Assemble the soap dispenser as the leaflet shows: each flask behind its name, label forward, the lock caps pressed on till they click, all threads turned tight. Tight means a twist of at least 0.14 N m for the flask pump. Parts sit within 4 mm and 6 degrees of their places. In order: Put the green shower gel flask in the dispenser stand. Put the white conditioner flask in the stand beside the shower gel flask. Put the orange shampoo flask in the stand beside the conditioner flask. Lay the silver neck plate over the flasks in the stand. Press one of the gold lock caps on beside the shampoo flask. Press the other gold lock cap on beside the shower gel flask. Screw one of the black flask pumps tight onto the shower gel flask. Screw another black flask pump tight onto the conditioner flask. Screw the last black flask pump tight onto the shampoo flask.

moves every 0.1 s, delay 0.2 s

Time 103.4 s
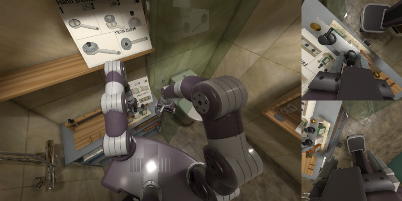C554 R524655332501600499594499465094e540547287 L466699364514599491452499412045e460576348

L501479499504500507500
L502484498504500506500
L501494498
hold
hold
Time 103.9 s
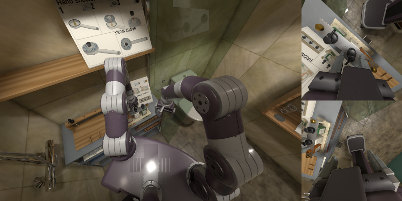C554 R524655332500600499594499465094e540547287 L466693365507600496452500412045e463570346

hold
hold
hold
L501498497
hold
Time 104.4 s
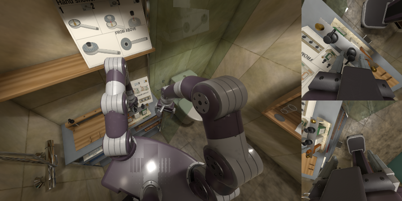C554 R524655332500600499594499465094e540547287 L466693365507600496452500412045e463570345

hold
L501492499501500499500
L501484499502500498500
L501480499503500498500
L501483499503500498500
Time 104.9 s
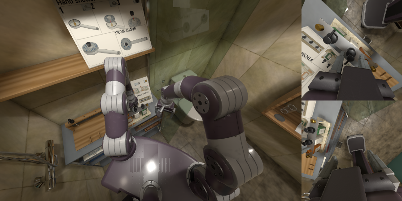C554 R524655332500600499594499465094e540547287 L466692364507600496452500412045e463569345

L501489499502500499500
L500496499501500500500
hold
hold
hold
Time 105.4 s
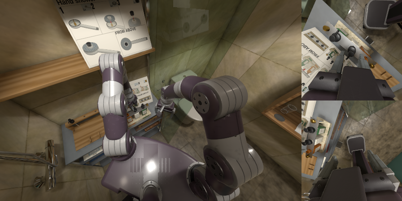C554 R524655333500600499594499465094e540548287 L466685365510600500452505412045e462563341

hold
hold
L502499500501497500500
L503499503501492499500
L504498505501487498500
L505498507502482498500
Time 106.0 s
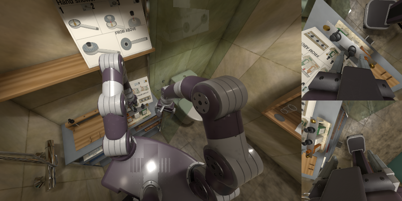C554 R524655332500600499594499465094e540547287 L466686365510600501454505412045e462563341

L505498509503477497500
L504498511504472497500
L502498513504468497500
L500498514503464497500
L497498514503460496500
